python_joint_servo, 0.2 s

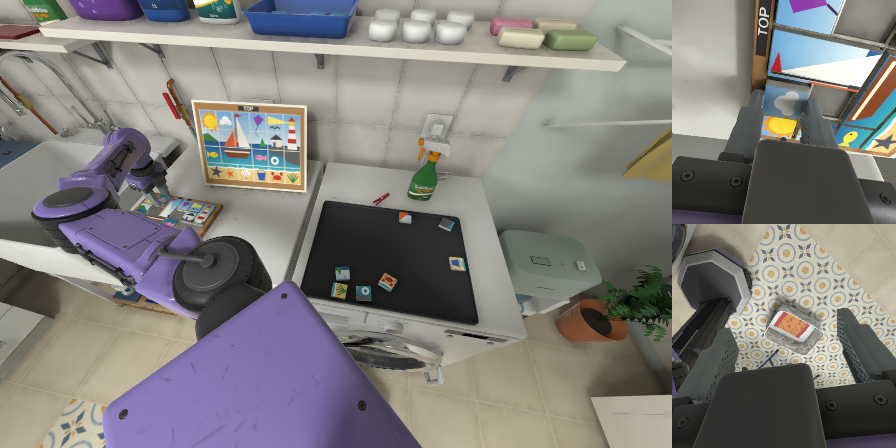R joints 151 -6 -92 82 77 -130 -37, 258 -561 464, 0 0 -100, 0 -100 0, 94. L joints 91 123 75 54 -67 -86 -95, -2 858 39, -12 16 -98, -79 -61 0, 36. Torso joints 750. Base. Head 50 52. Camera 98 58 608, 39 47 -79, 77 -64 0
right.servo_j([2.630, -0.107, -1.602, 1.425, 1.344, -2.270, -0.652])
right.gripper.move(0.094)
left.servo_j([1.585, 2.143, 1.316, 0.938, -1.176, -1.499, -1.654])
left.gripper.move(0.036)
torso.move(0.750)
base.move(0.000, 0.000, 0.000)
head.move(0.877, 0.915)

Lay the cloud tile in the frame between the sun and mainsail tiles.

left.servo_j([1.595, 2.139, 1.296, 0.931, -1.178, -1.484, -1.661])
left.gripper.move(0.000)
head.move(0.875, 0.915)
